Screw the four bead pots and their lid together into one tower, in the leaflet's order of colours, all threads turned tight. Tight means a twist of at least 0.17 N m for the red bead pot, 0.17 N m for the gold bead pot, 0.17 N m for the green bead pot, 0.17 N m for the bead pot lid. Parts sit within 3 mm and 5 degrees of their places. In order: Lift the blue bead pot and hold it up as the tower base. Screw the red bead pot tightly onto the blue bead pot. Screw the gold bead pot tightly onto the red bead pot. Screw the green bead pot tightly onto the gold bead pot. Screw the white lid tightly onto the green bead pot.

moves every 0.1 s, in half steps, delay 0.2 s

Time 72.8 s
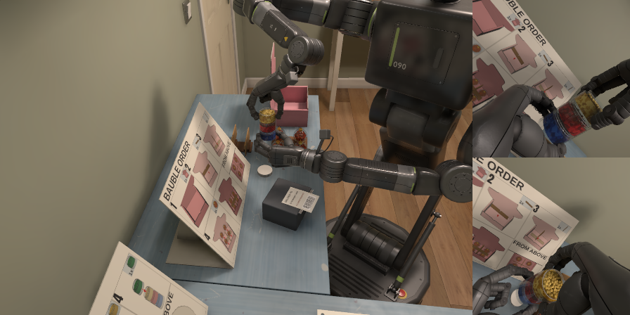C540 R512641467501600499404501529050t509513624i525576625m507579626r490543556l478541551e505574529 L512658465462501592592500538046t514486624i523426626m506426625r490462558l478458551e628660409

Rt505490500i499513500m499511499r500499504
Rm499507499r500497504l501499505
Rr500498504
Rt501500500l501499504
R503490499l500500502
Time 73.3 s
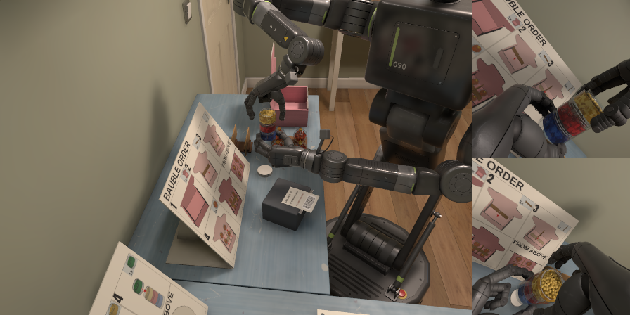C540 R512641467501600499404501529075t514502624i524591625m506592625r490540562l478540556e505574529 L512658465462501592592500538046t514486624i523426626m506426625r490462558l478458551e628660409

R503478499r500500502l500500502
R503460499
R503442499r500501501
R482432500500494500500r500501501e518458525
R443432497500486500500e519466549
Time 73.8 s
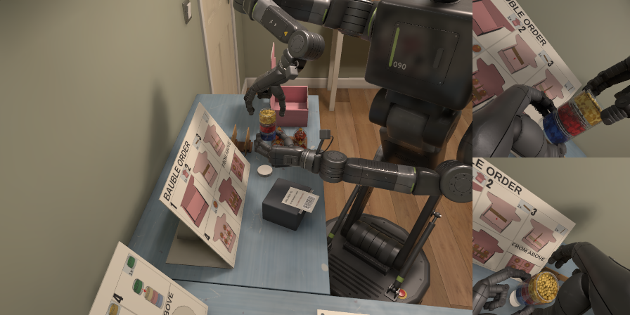C540 R512635467501600499404501529075t515502624i524591625m506592625r490540565l479539560e506572530 L512658465462501592592500538046t514486624i523426626m506426625r490462558l478458551e628660409

R408438494500478500500e517488557
R389450495500472500500
R384460497502470501500
R382466496501470503500
R383472499499468502500
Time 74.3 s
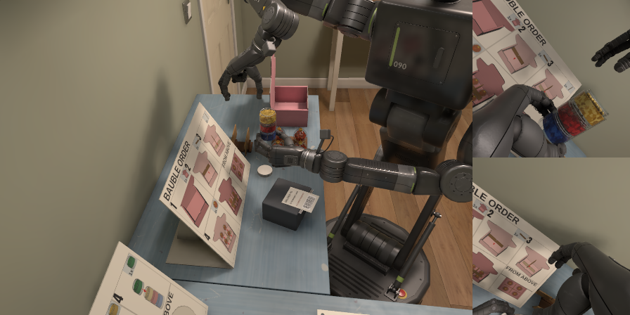C540 R493621466502600499401502513075t515502624i524591625m506592625r490540566l479539560e509568540 L512658466462501592592500538046t514486624i523426626m506426625r490462558l478458551e628660409

R381480502499466502500
R382492510499464502500
R382506517499460502500
R389524529499458502500
R401546541499458502500
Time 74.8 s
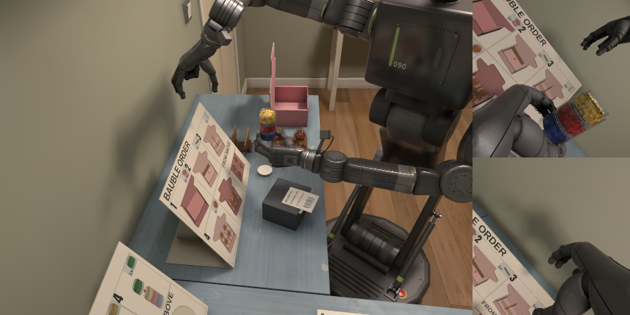C540 R462616467502600500401502483075t515502624i524591625m506592625r490540566l479539560e510572546 L512658465462501592592500538046t514486624i523426626m506426625r490462558l478458551e629660409

R419566550499462502500
R440582558499466502500
R462592563499472502500e510536532
R479600566499478502500e512532533
R492602566499482502500
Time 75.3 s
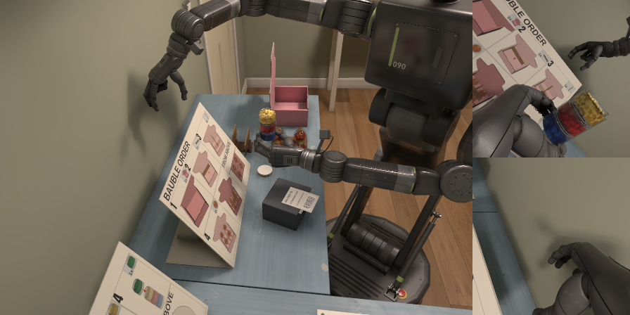C540 R439631478502600501413502452075t515502624i524591625m506592625r490540566l479539560e509581550 L512658465462501592592500538046t514486624i523426626m506426625r490462558l478458551e629660409

R501602566499486502500
R506604566500488500500
R511602565500492500500
R515602565500494500500
R517600566499496502500
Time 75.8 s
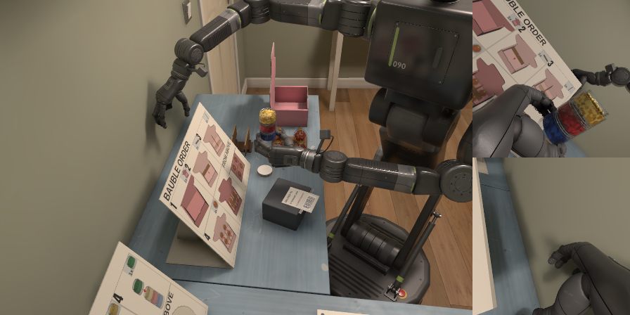C540 R437658495502600501420502440075t515502624i524591625m506592625r490540566l479539560e513589558 L512658465462501592592500538046t514486624i523426626m506426625r490462558l478458551e629660409

R518590559
R516570547
R514546530
R507520513
hold
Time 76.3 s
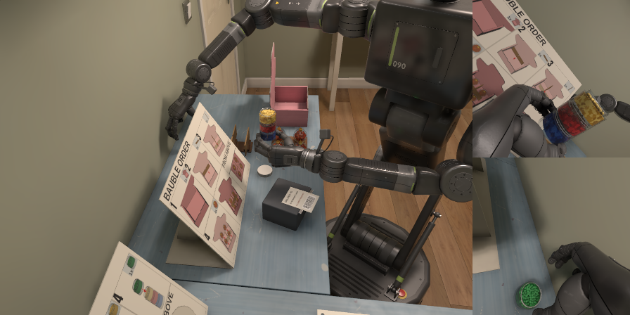C540 R440681510501600500422501438075t515502624i524591625m506592625r490540566l479539560e515595563 L512658466462501592592500538046t514486624i523426626m506426625r490462558l478458551e629660409

hold
hold
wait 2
R506494497
hold
hold
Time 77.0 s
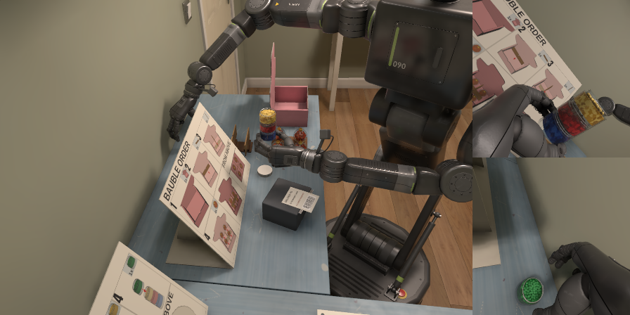C540 R440683511501600500422501438075t515502624i524591625m506592625r490540566l479539560e515596563 L512658465462501592592500538046t514486624i523426626m506426625r490462558l478458551e629660409

hold
R503510499500498500500t500505500i500495500m500495500
R504526500
R504542500t500502500i500499500m500499500
R504550500t500508500i500497500m500497500r500500499l500500499e485514474
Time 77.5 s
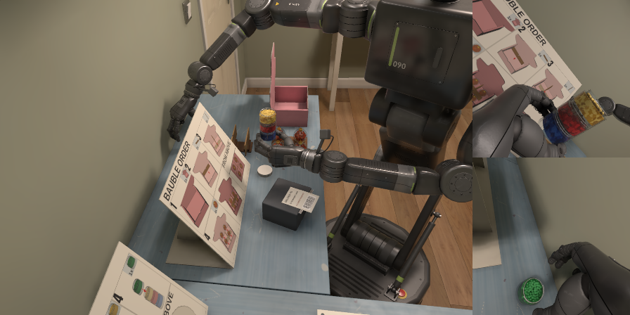C540 R441683511501600500422501437073t515503624i524590625m506591625r490540566l479539560e515596563 L513658466462501592592500538046t514486624i523426626m506426625r490462558l478458551e629660409

R505550498501500503500t500501500i500499500m500498500r500499500
R503542499r500499500
R505532498r500500501l501500500
R504522500
hold
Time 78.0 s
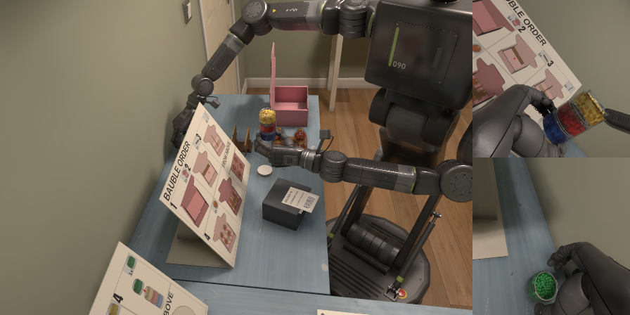C540 R441696511500600500422500437063t515508624i524586625m506587625r490540566l478539559e512600557 L512658465462501592592500538046t514486624i523426626m506426625r490462558l478458551e629660409

R504500500
hold
hold
Rt500506500i500495500m500495500
hold
Rt500506500i500495500m500495500
